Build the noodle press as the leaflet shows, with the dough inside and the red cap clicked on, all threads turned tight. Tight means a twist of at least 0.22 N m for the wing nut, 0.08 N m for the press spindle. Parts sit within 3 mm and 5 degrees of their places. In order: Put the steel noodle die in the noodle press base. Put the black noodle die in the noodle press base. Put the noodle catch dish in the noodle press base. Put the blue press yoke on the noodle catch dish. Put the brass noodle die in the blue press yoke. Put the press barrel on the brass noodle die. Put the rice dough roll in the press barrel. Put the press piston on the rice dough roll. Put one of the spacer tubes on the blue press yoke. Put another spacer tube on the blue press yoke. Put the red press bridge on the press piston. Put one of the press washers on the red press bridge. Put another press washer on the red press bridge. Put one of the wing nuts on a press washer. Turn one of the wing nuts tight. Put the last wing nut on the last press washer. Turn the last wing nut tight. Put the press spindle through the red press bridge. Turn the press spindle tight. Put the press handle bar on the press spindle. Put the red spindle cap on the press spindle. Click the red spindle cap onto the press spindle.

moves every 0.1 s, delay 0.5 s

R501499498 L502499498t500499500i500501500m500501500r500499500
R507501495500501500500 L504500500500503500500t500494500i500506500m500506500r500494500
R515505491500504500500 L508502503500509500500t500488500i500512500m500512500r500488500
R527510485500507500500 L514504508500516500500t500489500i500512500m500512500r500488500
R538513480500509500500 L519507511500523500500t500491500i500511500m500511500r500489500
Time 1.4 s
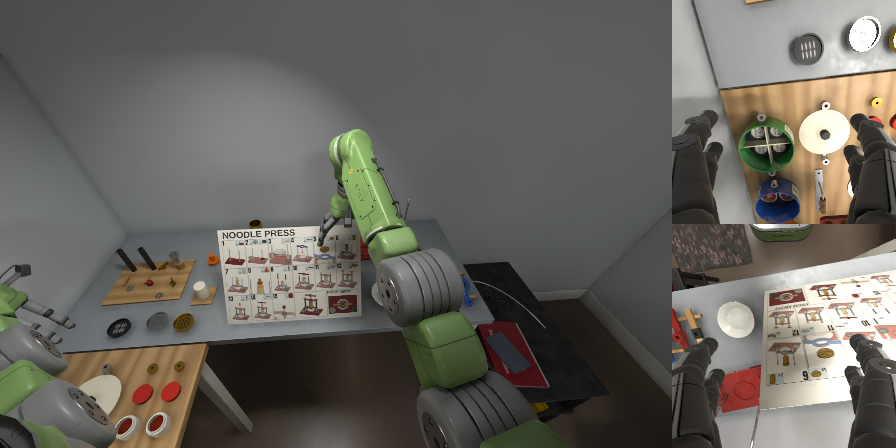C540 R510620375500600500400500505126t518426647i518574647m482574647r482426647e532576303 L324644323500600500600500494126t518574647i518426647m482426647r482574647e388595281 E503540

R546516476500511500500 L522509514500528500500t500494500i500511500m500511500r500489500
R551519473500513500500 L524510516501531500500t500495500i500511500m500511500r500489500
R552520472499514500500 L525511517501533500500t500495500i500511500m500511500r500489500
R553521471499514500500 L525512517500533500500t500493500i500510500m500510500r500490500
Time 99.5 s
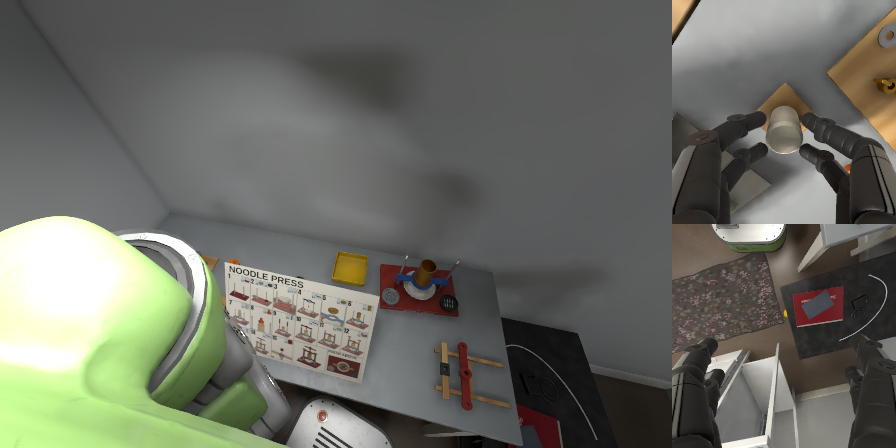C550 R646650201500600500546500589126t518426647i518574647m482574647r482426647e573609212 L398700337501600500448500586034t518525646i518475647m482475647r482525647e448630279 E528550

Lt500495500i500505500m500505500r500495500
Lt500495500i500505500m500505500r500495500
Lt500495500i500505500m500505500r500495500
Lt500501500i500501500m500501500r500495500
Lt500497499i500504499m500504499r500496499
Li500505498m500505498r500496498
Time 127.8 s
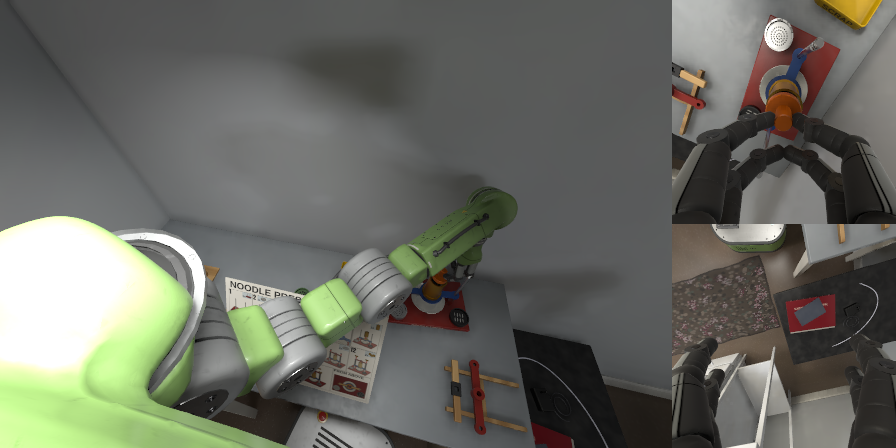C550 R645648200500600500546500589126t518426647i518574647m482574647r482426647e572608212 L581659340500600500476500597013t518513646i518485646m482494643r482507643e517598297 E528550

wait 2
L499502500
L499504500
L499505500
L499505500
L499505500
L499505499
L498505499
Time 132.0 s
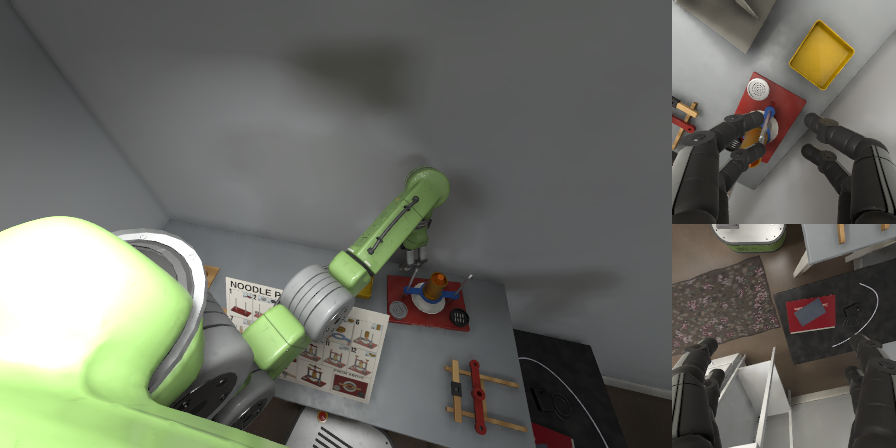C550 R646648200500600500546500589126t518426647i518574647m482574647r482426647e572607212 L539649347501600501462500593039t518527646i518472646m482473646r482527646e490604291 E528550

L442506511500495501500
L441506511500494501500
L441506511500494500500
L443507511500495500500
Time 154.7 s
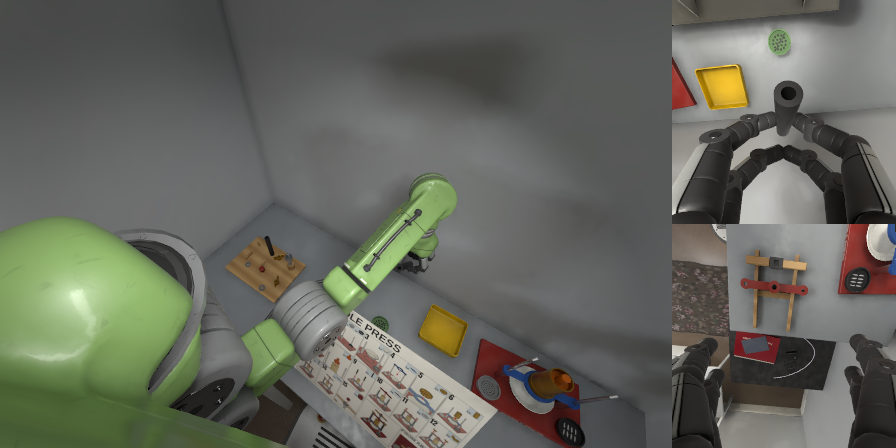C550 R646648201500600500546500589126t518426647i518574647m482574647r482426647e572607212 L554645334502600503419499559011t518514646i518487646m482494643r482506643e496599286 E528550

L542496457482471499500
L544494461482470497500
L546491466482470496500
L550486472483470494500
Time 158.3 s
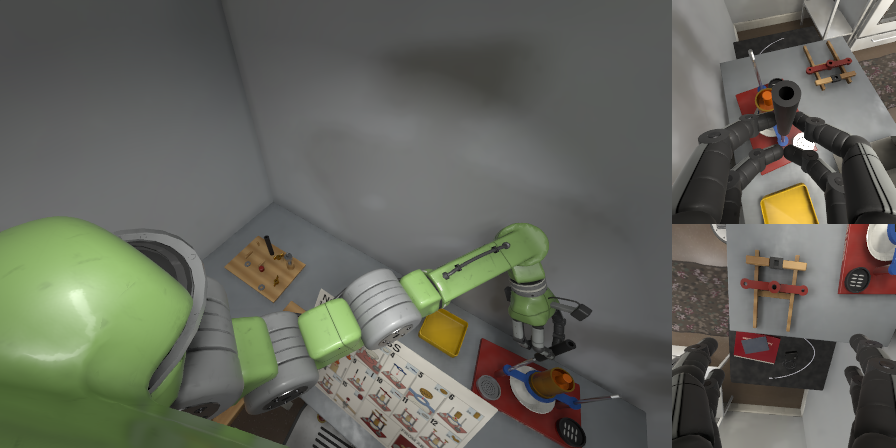C550 R645647200500600500546500589126t518426647i518574647m482574647r482426647e572606212 L613648287539577449420501440013t519514646i518486646m482493644r482507644e518598287 E528550

L499500500i502508497
L499507500i502508497
L499516500i502508497
L498524499i502508497
L498527499i501508498
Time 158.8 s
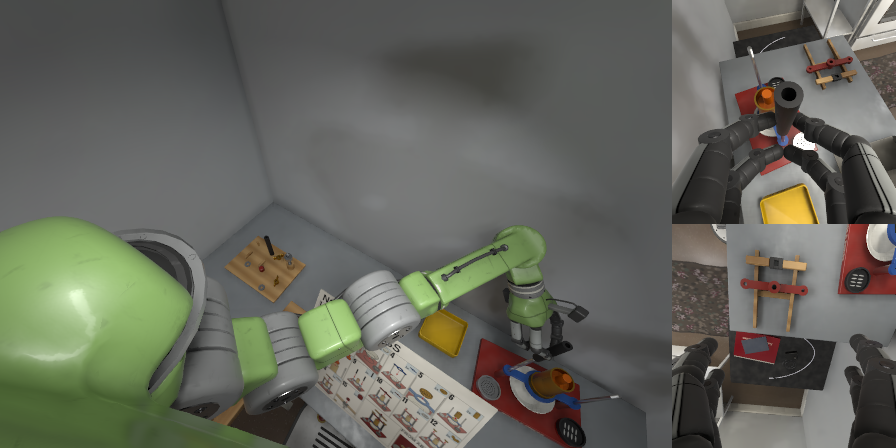C550 R645647201500600500546500589126t518426647i518574647m482574647r482426647e572606212 L613649287539577449420501440013t518514646i518486646m482493644r482507644e518598287 E528550

L497531499t500493497i501510497m500503499r500497499
L498531500t500491497i501512496m500505498r500495498
L499528500t500494498i501511496m500503499r500497499
L498528500t500492497i501513495m500505498r500496498
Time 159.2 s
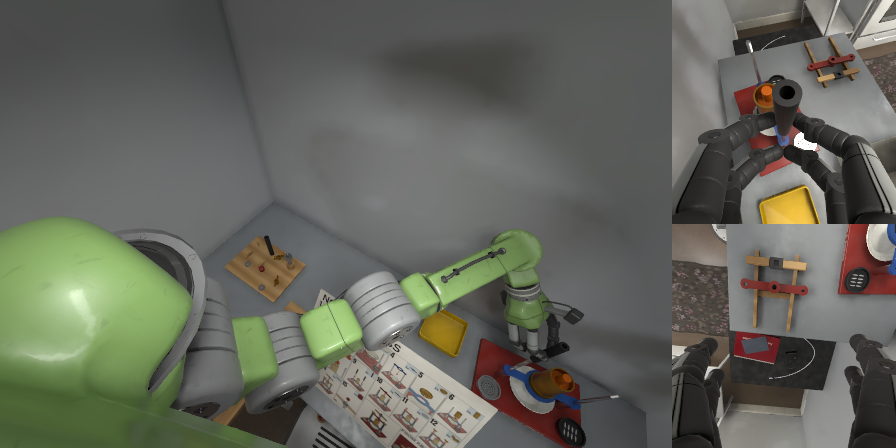C550 R645647201500600500546500589126t518426647i518574647m482574647r482426647e572606212 L614655287539577449420501440012t518514646i518486646m482493644r482507644e519600287 E528550

L498527500t500491496i501514494m500506497r500494497
L498526500t500489495i501516493m500508496r500493496
L498521500t500488495i501517492m500509496r500492496
L498516500i501518492m500510496r500490496
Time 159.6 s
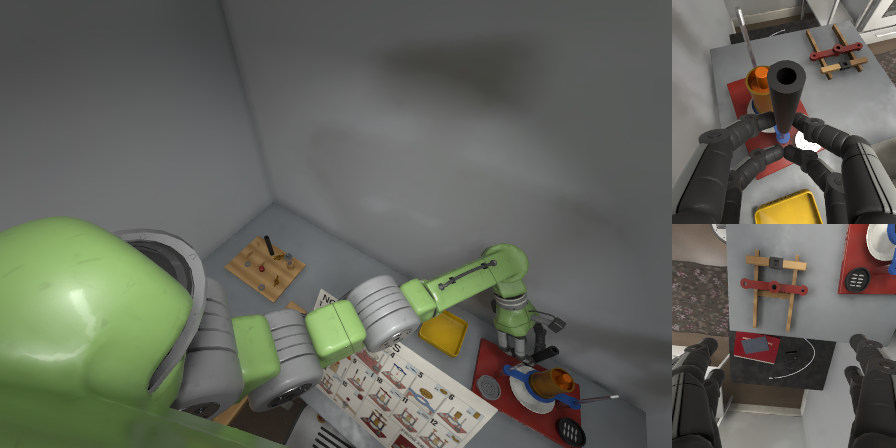C550 R645647201500600500546500589126t518426647i518574647m482574647r482426647e572606212 L613668287538577449420500440012t518514646i518486646m482493644r482506643e520604288 E528550

L498508500i501519491m500510495
L498502500t500488494i501519491
Lt500490496i501515494m500507497r500493497
Lt500494498i501509497m500501500r500499500
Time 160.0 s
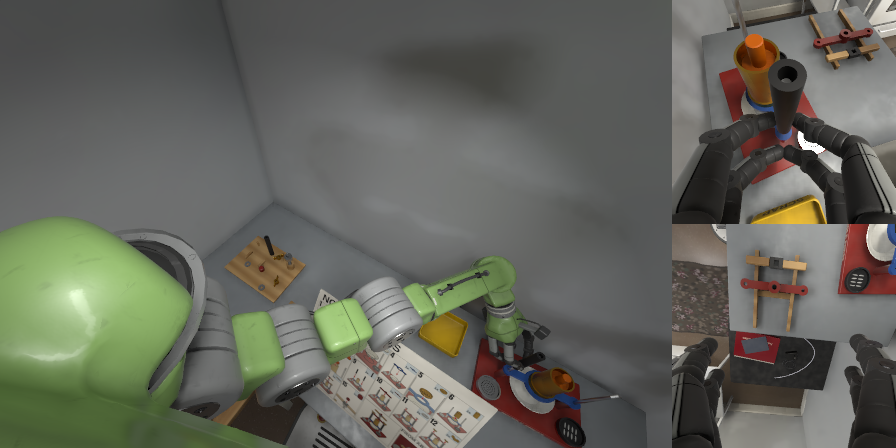C550 R645647201500600500546500589126t518426647i518574647m482574647r482426647e572606212 L613679287539577449420500440012t518514646i518486646m482494643r482506643e522607289 E528550

Lt500492497i501513495m500504498r500496498
L498502500t500493497i501511495m500503498r500498498
L498504499t500495498i501508497m500500499r500501500
L498505499i501507497m500499500
L498505500t500493497i501510496m500502499r500498499
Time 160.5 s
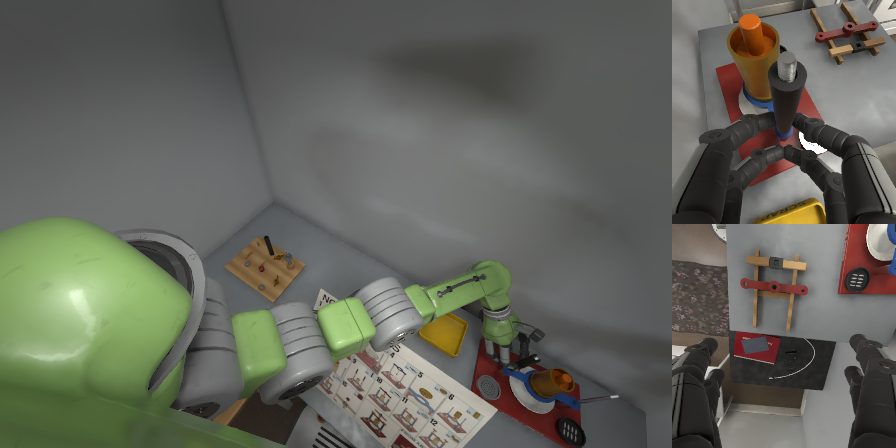C550 R645647201500600500546500589126t518426647i518574647m482574647r482426647e572606212 L613681287539577449420501440012t518514646i518486646m482494644r482506644e522607289 E528550

L498505500t500495498i501509497m500501500r500499500
L498504500i501509497
L498504500t500494498i501510497m500502500r500498500
Lt500495498i501509497m500501500r500499500
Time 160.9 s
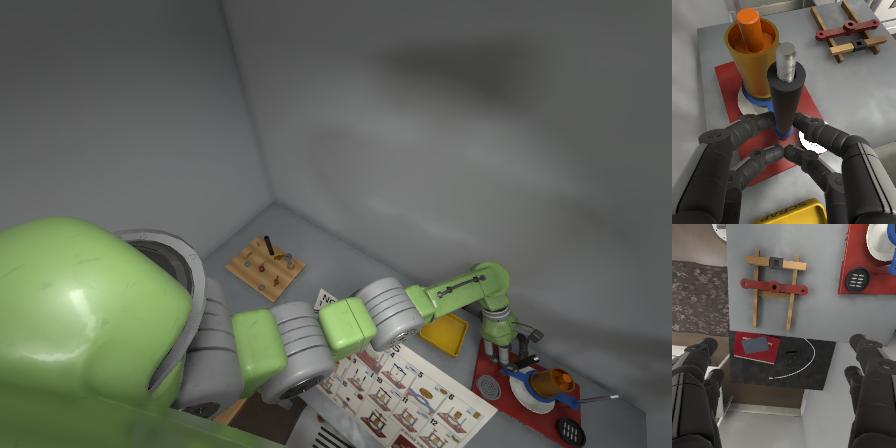C550 R645647201500600500546500589126t518426647i518574647m482574647r482426647e572606212 L613683287539577449420500440013t518514646i518486646m482493644r482508644e522607289 E528550

Lt500494498i501510496m500502499r500498499
Lt500495498i501509496m500501499r500499499
Li501508497
Lt500496499i501506498
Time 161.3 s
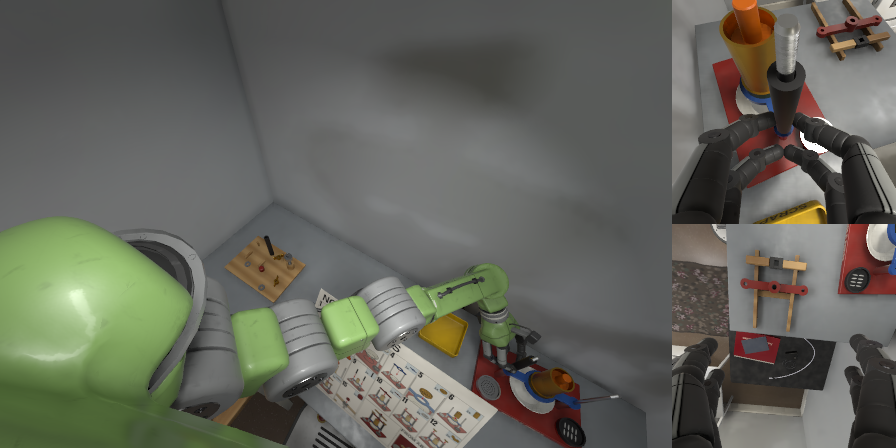C550 R645647201500600500546500589126t518426647i518574647m482574647r482426647e572606212 L613685287539577449420501440013t518514646i518486646m482493644r482507644e523608289 E528550

Lt500499499i500502499r500499500
Lt500501500i500499500m500499500r500501500
Lt500501500i500499500r500502500
L499498499t500502500i500498500m500498500r500502500
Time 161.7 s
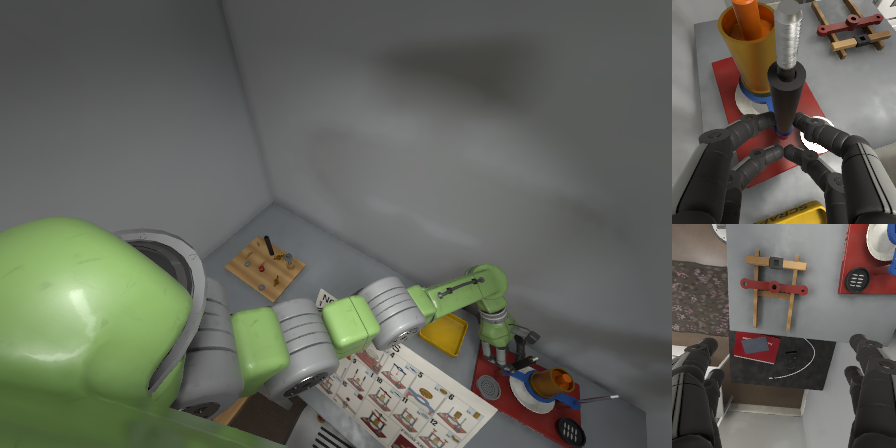C550 R645647201500600500546500589126t518426647i518574647m482574647r482426647e572606212 L613685287539577449420501440013t518514646i518486646m482493644r482507644e523608289 E528550

L499498499t500503500i500498500m500497501r500503501
L499496499t500506500i500494500m500491501r500509501
L498488499i500494500m500488502r500511502
L498477500t500504500m500489502r500510502
L497464500r500507502
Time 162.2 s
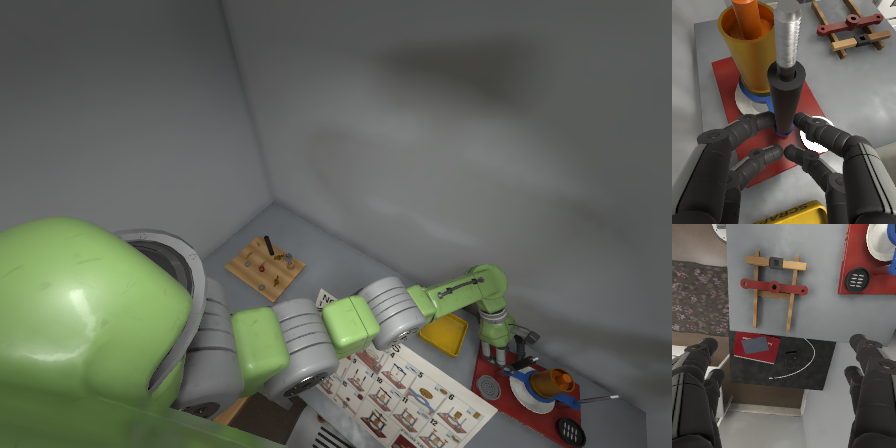C550 R645647201500600500546500589126t518426647i518574647m482574647r482426647e572606212 L613685287539577449420501440016t518516647i518484647m482492644r482509644e523608289 E528550

L495453502m500496501r500504501
L489446507501501501500
L481446513502502502500e487487502
L471454522503503503500r500501500
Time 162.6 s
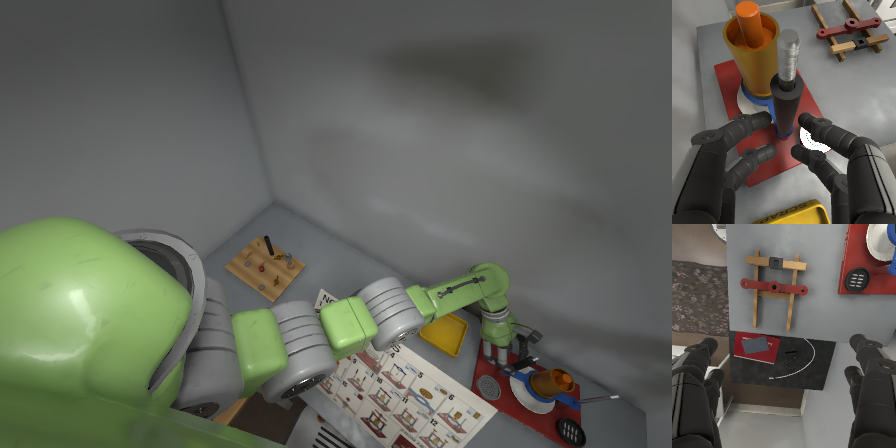C550 R645647201500600500546500589126t518426647i518574647m482574647r482426647e572606212 L613681287539577449420501440028t518522647i518478647m482481645r482519646e522607288 E528550

L462465530503503503500
L455479536503504503500
L452489538504505504500
L450495539505505504500
